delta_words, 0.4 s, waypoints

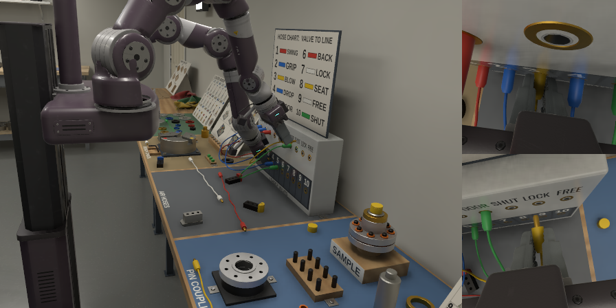R 184 314 1125, 53 83 18, 33 0 -95, 13. L 146 467 1377, 41 76 51, 29 42 -86, 13. Base. Camera 550, 1 31 95, 100 -4 0

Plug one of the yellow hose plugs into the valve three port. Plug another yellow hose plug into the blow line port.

R right 0 close 13 L right 0 tipaway 0 open 23
